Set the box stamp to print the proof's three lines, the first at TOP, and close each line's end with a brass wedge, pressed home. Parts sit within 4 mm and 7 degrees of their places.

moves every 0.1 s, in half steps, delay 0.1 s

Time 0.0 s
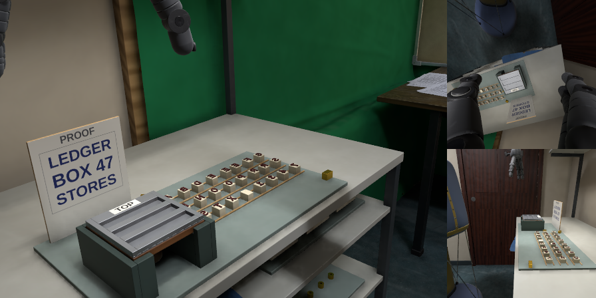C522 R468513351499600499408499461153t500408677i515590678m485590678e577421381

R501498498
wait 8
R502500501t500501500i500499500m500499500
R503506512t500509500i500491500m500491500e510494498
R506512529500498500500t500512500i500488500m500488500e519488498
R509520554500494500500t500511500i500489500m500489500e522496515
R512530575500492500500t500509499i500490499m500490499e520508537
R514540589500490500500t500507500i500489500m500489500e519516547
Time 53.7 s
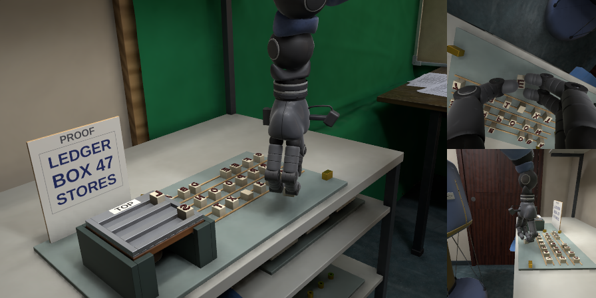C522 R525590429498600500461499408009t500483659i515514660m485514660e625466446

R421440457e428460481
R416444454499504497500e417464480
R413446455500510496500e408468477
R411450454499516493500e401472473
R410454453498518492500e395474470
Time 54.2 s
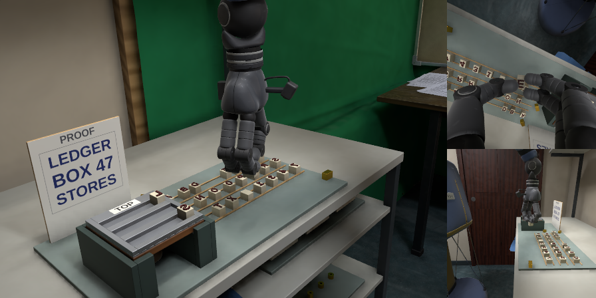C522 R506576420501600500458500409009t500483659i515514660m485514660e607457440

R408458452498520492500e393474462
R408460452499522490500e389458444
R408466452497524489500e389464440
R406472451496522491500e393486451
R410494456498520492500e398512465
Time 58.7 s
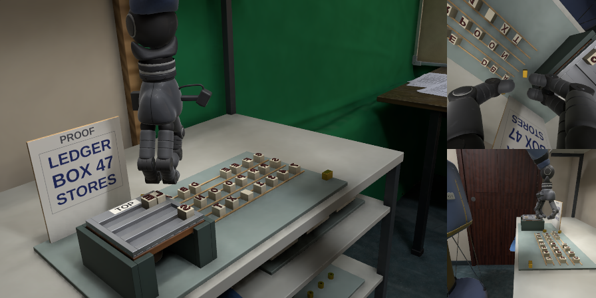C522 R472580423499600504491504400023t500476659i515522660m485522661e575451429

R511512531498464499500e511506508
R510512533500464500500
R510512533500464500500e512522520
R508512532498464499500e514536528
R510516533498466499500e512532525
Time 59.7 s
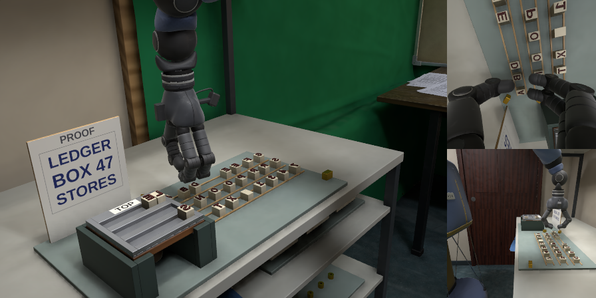C522 R477590442498600500552501415023t500476659i515522660m485522661e581461438

R507538517501482498500
R502530505
R499514497
hold
R500496496500500500500
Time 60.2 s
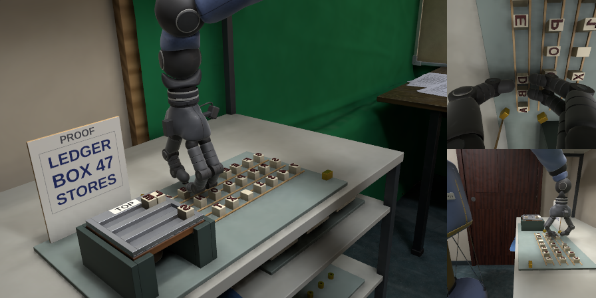C522 R478598446499600500564501423023t500476659i515522660m485522661e581469442

hold
Rt500506500i500495500m500495500
Rt500507500
R499496497500498500500i500495500m500494500
Rt500499500i500500499m500499499
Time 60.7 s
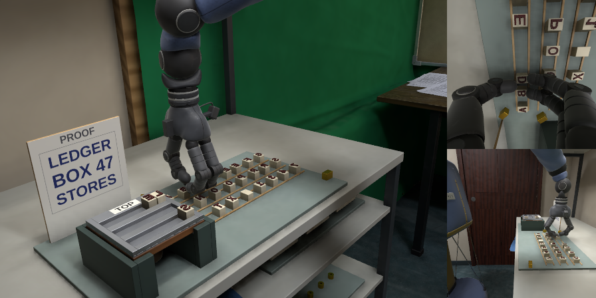C522 R478598446499600500564501424015t500482659i515519661m485519661e581469442

R501498498t500500498i500498498m500498498
Rt500501498i500497498
Rm500498499
Rt500502499
hold
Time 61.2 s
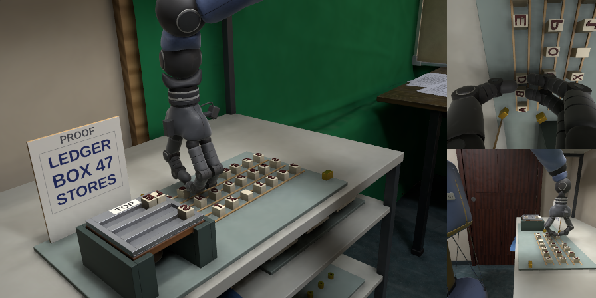C522 R479598446499600500565500424014t500481658i515518660m485517659e581469442

Ri500497499
R499498497
R499496497
R499482497
R498464492m500499500
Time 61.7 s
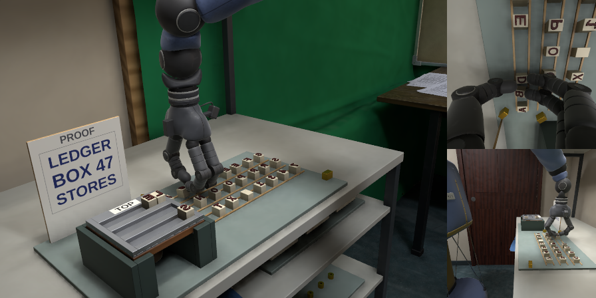C522 R479597446499600500565500424014t500481658i515518660m485516659e581469442

R491444475499500497500
R484430455
R475426436498500495500i500496498e468458467
R472432426496500491500
R467436418496502491500t500503499
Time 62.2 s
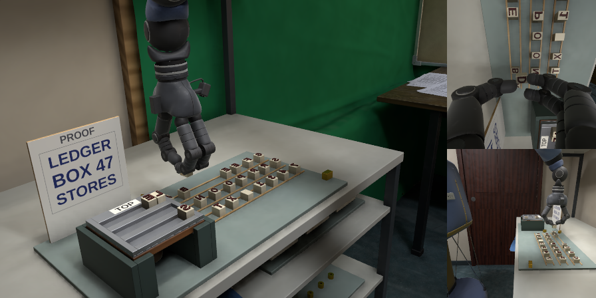C522 R474581434503600498565497424014t500481658i515518660m485516659e576459435

R467440414496502491500
R468444412495502488500m500499500
R468448412495502488500e440474456
R464456407494500490500e440472451
R467466407496500491500e442460439
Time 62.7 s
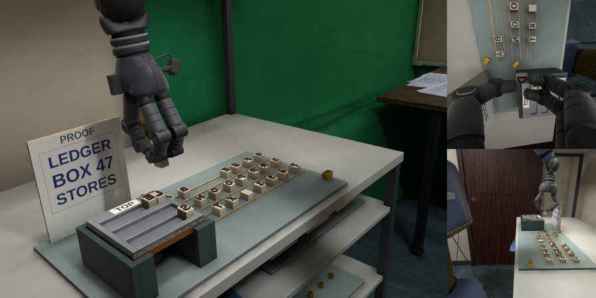C522 R467568413510599495563489423013t500481658i515518660m485515659e566452426

R469488415495500493500e445476447
R473510428497502494500e450502470
R482538454e459528496
R492554477497500496500
R498548492
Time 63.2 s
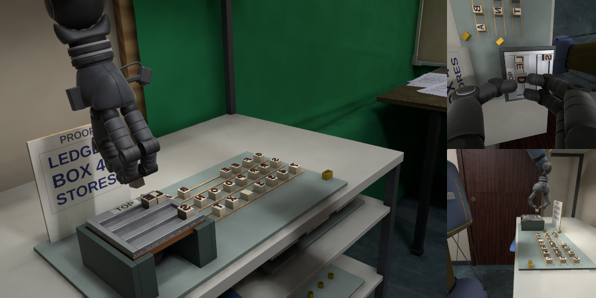C522 R460572395517598492562483423013t500481658i515518660m485515659e551450416

R500532496
R500514496
hold
hold
hold
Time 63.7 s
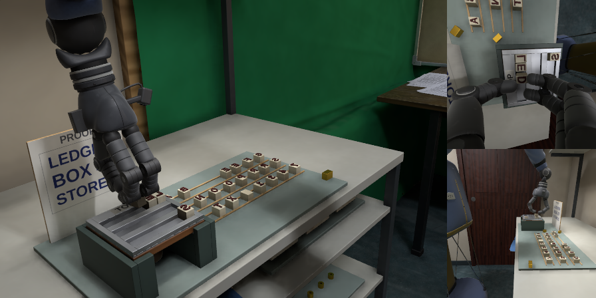C522 R460577395517598491562482423013t500481658i515518660m485515659e549453417

R503502499499500502500
R502506501499498502500
R504506502
R502504501
R503502499504500505500
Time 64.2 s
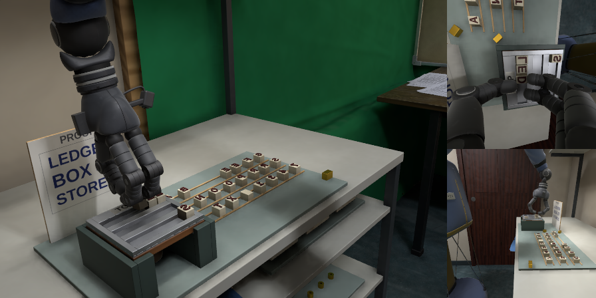C522 R460578396516598491562482424013t500481658i515518660m485515659e550454418

R503500499509500509500
R505500496516500516500
R506502494519500519500
R504502493513500514500
R502502496
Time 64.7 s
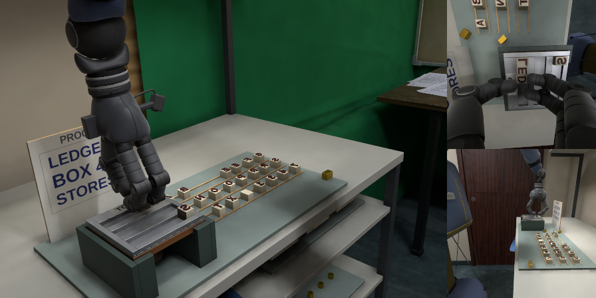C522 R461579396504600502563499423013t500481658i515518660m485515659e556452421

hold
R499500497
hold
hold
Rt500502500
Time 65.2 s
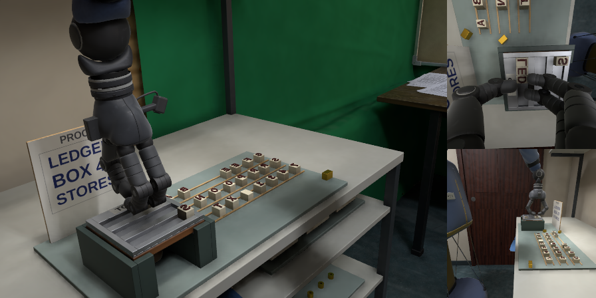C522 R461580396504600502563499423013t500481659i515518660m485515659e556453421

R500498496t500501500i500498499
Rt500499500i500501500
R502496496t500498499i500502500m500502500
R502484501500502500500i500503500m500503500
R507472508500504500500t500498500i500501500m500504500e514486499
R522474530502510501500m500503501e534488509
R536482556502518501500m500503501e549500527
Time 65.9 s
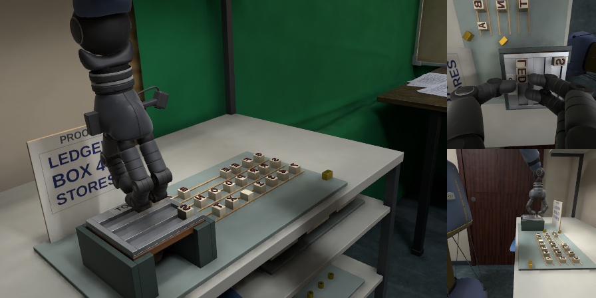C522 R462576397504600502562499421017t500479658i515520660m485518659e560450422

R547494576499528502500e560512540
R551502582499532502500e563518543
R551508578500534500500e560520540
R548508572500536500500e553522536
R543506567502536501500e553522533
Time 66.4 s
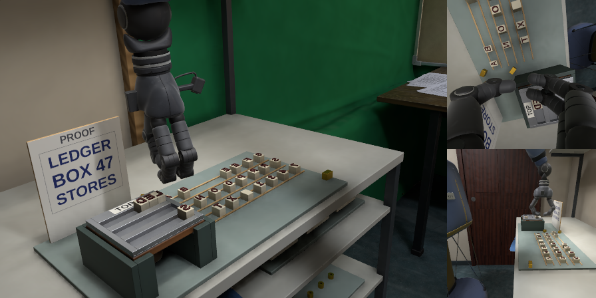C522 R475577418503600501538500408019t500479658i515520660m485520660e577454432

R542508564502536501500e549524531
R542510561502536501500e546524528
R540508561502536501500e545524527
R538508560500536500500e543524526
R536510559500536500500e541524525
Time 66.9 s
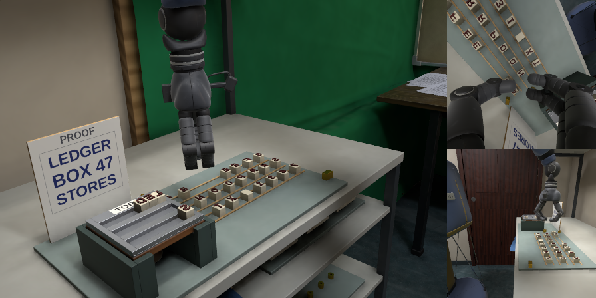C522 R486579436502600500506500400019t500479658i515520660m485520660e590459439

R538512560502536501500e540526522
R539510558502536501500e543526521
R539510558502536501500e541526520
R540510560502536501500e540526519
R539514562502536501500e538526518
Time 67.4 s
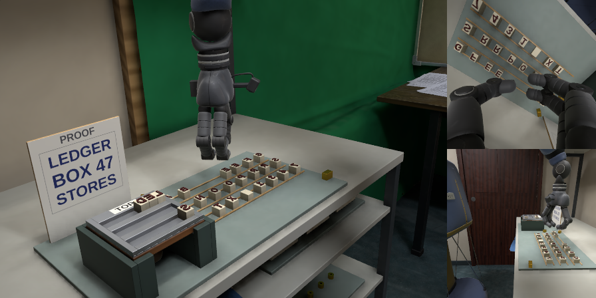C522 R497583452500600499472499404019t500479658i515520660m485520660e602465444

R541514563502536501500e539528517
R543516567502536501500e539530517
R546518571502536501500e537530516
R548522574502534501500e536532517
R548526574502532501500e534534516
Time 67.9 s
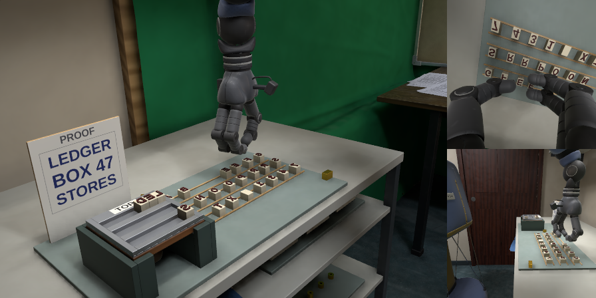C522 R508588471499600499442499419019t500479658i515520660m485520660e613472448

R542532564502526501500e526534514
R533536548502518501500
R516532525503510499500
R504524505
R499512497
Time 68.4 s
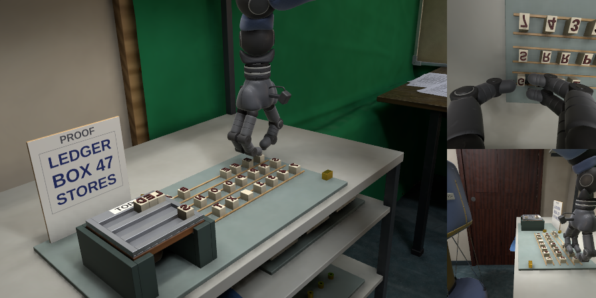C522 R517597484498600500428499430019t500479658i515520660m485520660e617478451

R499502497
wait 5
R500496496
hold
R499496497
hold
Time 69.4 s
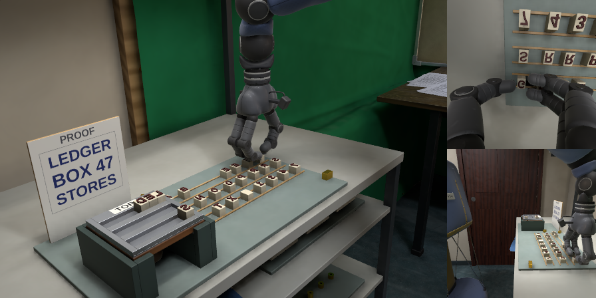C522 R517599484499600500428499430019t500479658i515520660m485520660e617479451

Rt500505500i500496500m500496500
Ri500495500m500495500
R501496498500498500500t500505500i500495500
Rt500503500i500495500m500495500
Rt500503500i500495500m500495500
Rt500499500i500499500m500499500
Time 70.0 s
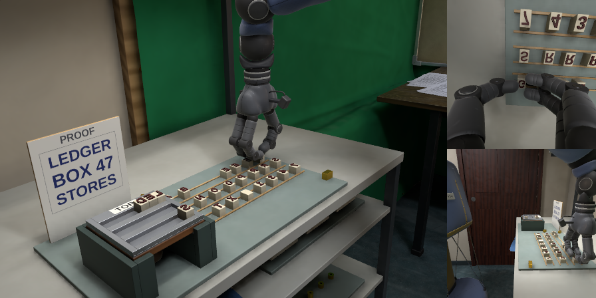C522 R517598485499600500429499430009t500484659i515515661m485515660e617479451

Rt500501498i500498498m500499498
R499498497m500499498
Rt500504498i500497498m500497499
Ri500497499
hold
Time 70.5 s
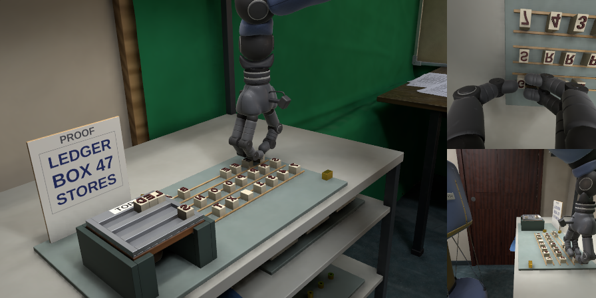C522 R517599485499600500429499430009t500483658i515514660m485514660e617479451

R499494497
R498480495
R494462490
R481446469
R466438445499500497500e471466486
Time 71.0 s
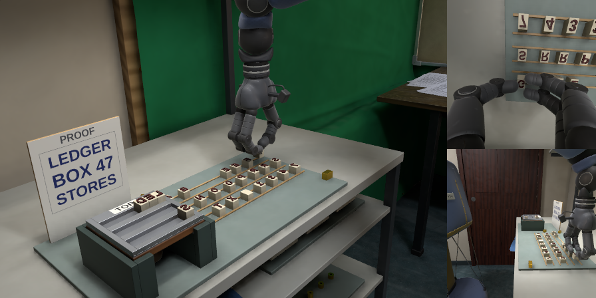C522 R515592482498600500429499430009t500483659i515514661m485514661e617476450

R453438427497500496500e459462484
R447442418497500496500e452466483
R447448414497500496500
R447448414497500496500e445468479
R443452412496500495500e434448466
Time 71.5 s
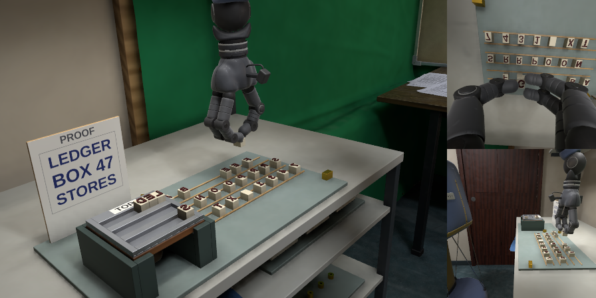C522 R502578461502600499429500430009t500483659i515514661m485514661e606465445

R443454412497500494500e430446462
R442454409497500494500e433462468
R444458410496500495500e438472471
R444460410496500495500e433456456
R442462409496500495500e430456453
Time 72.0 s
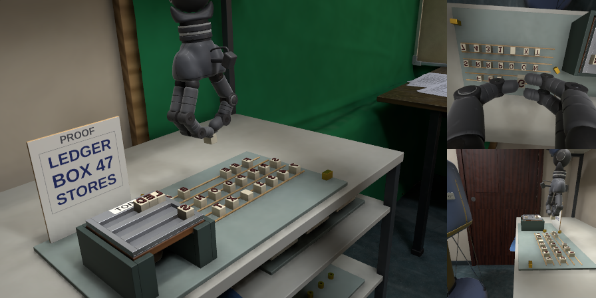C522 R487567438507600496429502430009t500483659i515514661m485514661e588452434

R442462407496500495500e432470458
R442470407496500495500
R441474408496500495500e431488464
R439478407497500496500e428470445
R439484403497500496500e428474445
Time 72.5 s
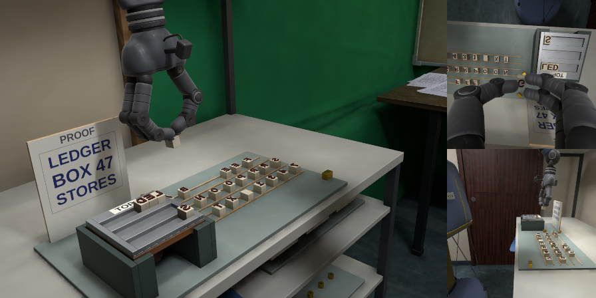C522 R471559413511599493429503429009t500483659i515514661m485514661e569444421

R443496405497500496500e429496459
R447524417497500496500e431524481
R457552433496500498500e435540494
R473566458496500498500
R488566480
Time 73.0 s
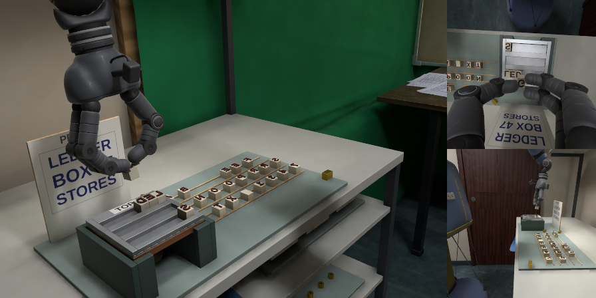C522 R459568394515598491429505429009t500483659i515514661m485514661e552448415

R498552492
R500534496
R500514496
hold
hold
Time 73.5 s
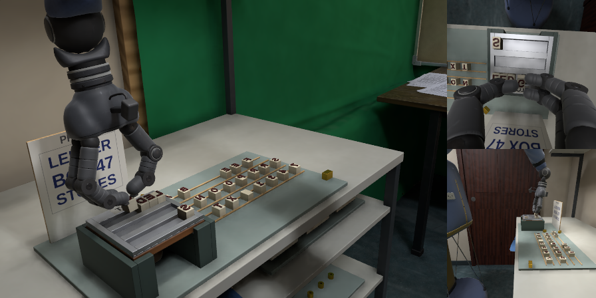C522 R458577393515599491429504429009t500483659i515514661m485514661e550453418

hold
hold
hold
R501498498
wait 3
R501502498
R503506499498500499500t500503499m500496498
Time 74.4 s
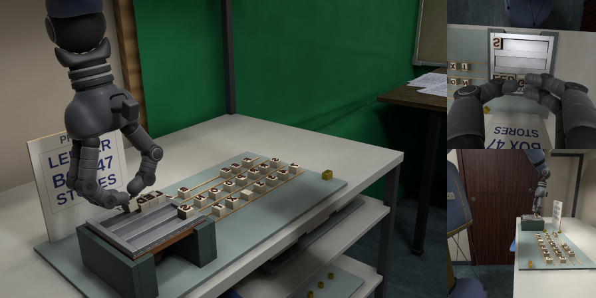C522 R459577393514599491429504429009t500483659i515514661m485514661e550454418

R502506501
R500504500
R501502498504500505500
R504500497509500509500
R506500497516500516500e526488507
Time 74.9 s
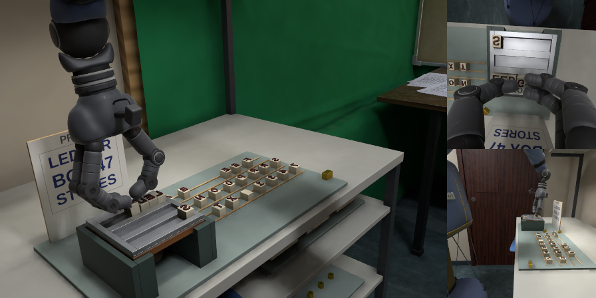C522 R459579394512599493429503429009t500483659i515514660m485514660e552454420

R507502495519500519500
R505502496513500514500
R502502496
R499500497502500501500
R499500497
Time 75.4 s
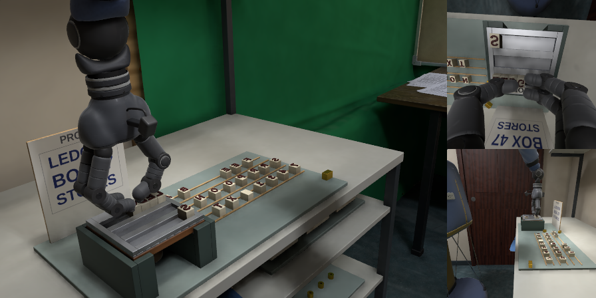C522 R460579394502600502429503430009t500483659i515514660m485514660e556452421

hold
hold
Rt500502499i500499500m500498499
R502500496t500500499i500499500m500499500
Rt500498500i500502500m500502500
R502498496t500497500i500503500m500503500
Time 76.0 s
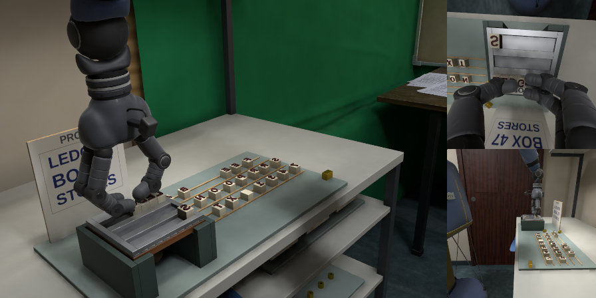C522 R460579394502600502429503430009t500483659i515514661m485514661e556452421

R501484498t500496501i500504500m500504500
R503472506
R516474529t500499500i500503500m500503500
R530484553e539492517
R541498575503500499500e545498522
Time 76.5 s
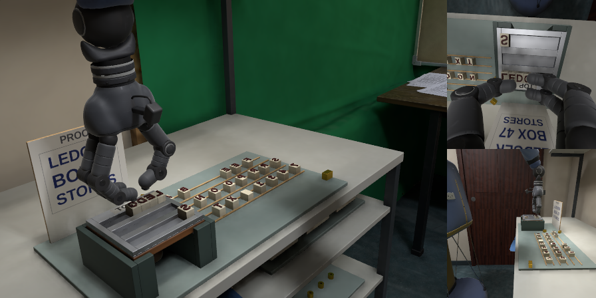C522 R463575398502600502429503430017t500479659i515518661m485518661e560450421

R546508587e546506528
R547514589e545512529
R547514589501500498500e544512528
R547518589504500497500e538514526
R547520589504500497500e535516524
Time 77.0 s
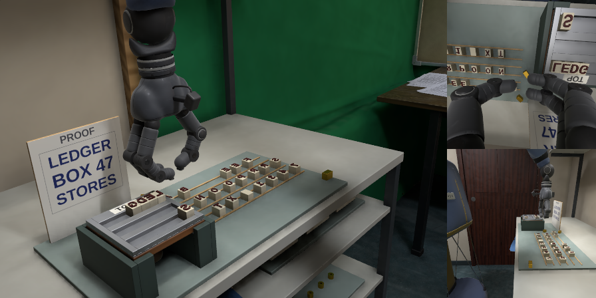C522 R476579425503600504429505430018t500479659i515519661m485519661e575451430

R548522588504500497500e535518524
R546522587504500497500e533524527
R546524587504500497500e539546542
R546528587504500497500e536552542
R546532587e531540531
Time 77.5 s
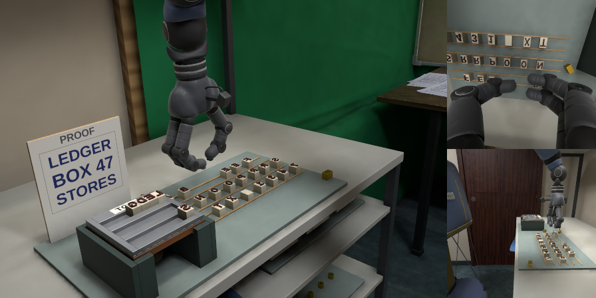C522 R489586449505600505429507430018t500479659i515519661m485519661e586460438

R542532578504500497500
R533536561
R523538542e512542525
R512536520e508548527
R503526506e504542523
